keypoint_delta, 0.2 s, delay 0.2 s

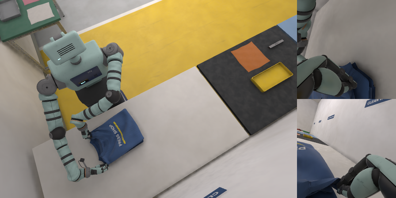R -315 1166 -29, 52 75 41, 85 -45 -27, 0, tips 11 30 103, 17 32 101, 3 39 106. L -457 1166 183, 24 95 20, 5 -21 98, 0, tips 10 -39 103, 19 -34 103, 3 -49 106. Base. Camera 2051, -2 93 36, 100 3 0

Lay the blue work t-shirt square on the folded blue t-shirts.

R496501502493506494494507495t506526488i499489493m501489493 L503501502487505490486504490t504490496i498504498m501506497
